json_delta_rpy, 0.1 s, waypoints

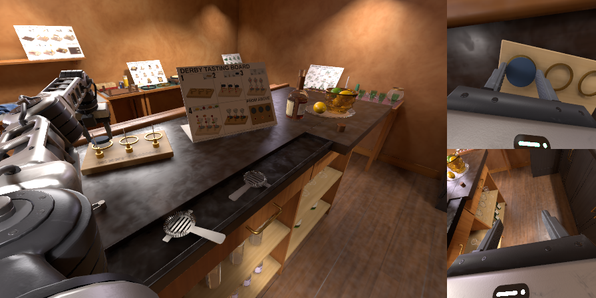R 530 -232 247, 84 12 -53, 14 -99 0, 76. L 199 841 58, 9 25 -97, 94 -34 0, 56. Base. Head 48 30. Camera 101 67 376, 58 64 -50, 74 -67 0

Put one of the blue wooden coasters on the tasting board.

{"right": {"position": {"x": 0.2, "y": -1.0, "z": 0.3}, "rotation": {"roll": -0.1, "pitch": -0.1, "yaw": -0.3}}, "left": {"position": {"x": 0.4, "y": -3.8, "z": -6.9}, "rotation": {"roll": -1.9, "pitch": 0.7, "yaw": 0.0}, "grip": 0.49}, "base": {"forward": -0.3, "left": 0.0, "turn_left": 0.0}, "head": {"pan": -0.2, "tilt": 0.0}}
